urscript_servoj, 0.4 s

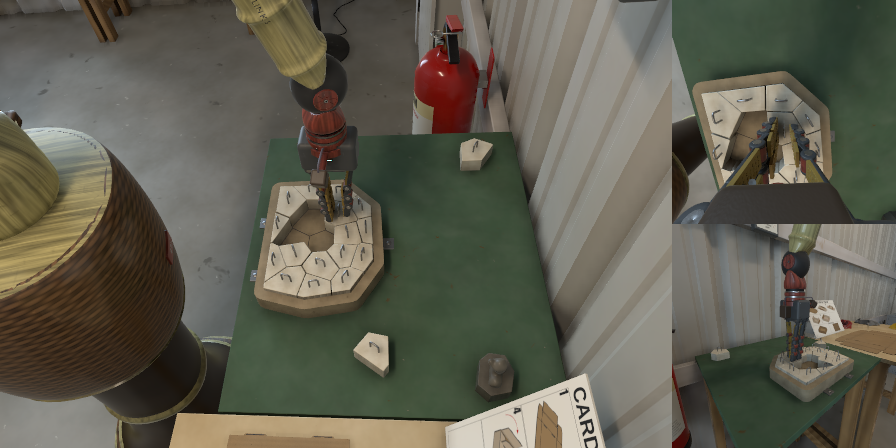R joints -1 19 47 94 0 19 -69, 511 13 63, 1 0 -100, 94 -34 1, 18. Torso joints 418. Base. Camera 436 -567 780, 7 60 -80, 97 -23 -9
servoj([-0.0247, 0.3401, 0.8233, 1.6365, 0.0056, 0.3301, -1.2056])
rq_move(220)
set_torso([0.418])
set_base([0.000, 0.000, 0.0000])

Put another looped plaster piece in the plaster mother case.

servoj([-0.0291, 0.3061, 0.7871, 1.6428, 0.0052, 0.4017, -1.0915])
set_base([0.000, 0.000, 0.0002])
